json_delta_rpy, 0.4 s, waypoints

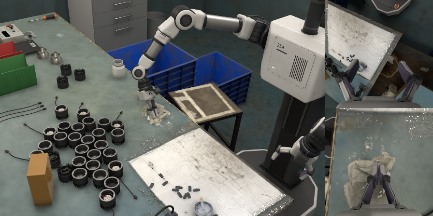R 591 -351 21, -5 50 -87, 100 9 0, 2. L 538 325 210, 0 -34 -94, -34 88 -32, 96. Camera 1404 721 1060, -50 -63 -59, -80 60 4

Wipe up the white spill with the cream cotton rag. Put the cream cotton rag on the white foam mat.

{"right": {"position": {"x": -1.7, "y": -3.6, "z": 38.8}, "rotation": {"roll": 3.4, "pitch": 0.2, "yaw": -0.1}}, "left": {"position": {"x": 0.1, "y": -0.5, "z": 0.3}}}
